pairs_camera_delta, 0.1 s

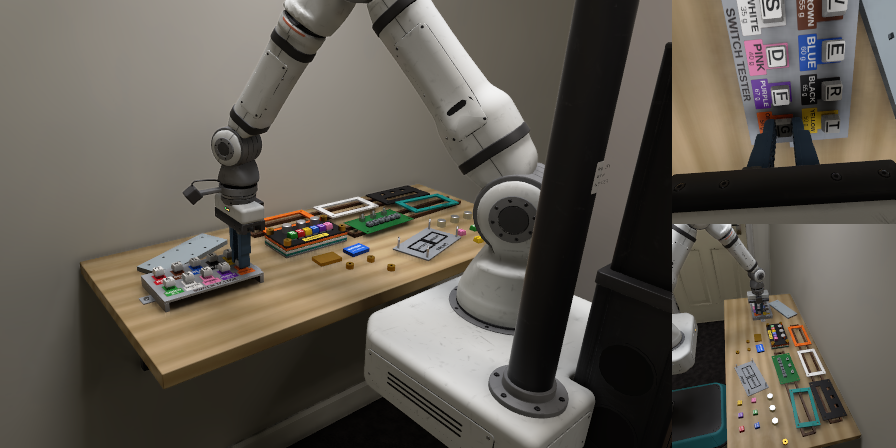R -183 67 1041, -4 93 37, -61 -32 73, 17. Camera 498, 3 -93 -37

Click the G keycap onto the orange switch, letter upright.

position x=+0 y=+1 z=+1 grip=+11
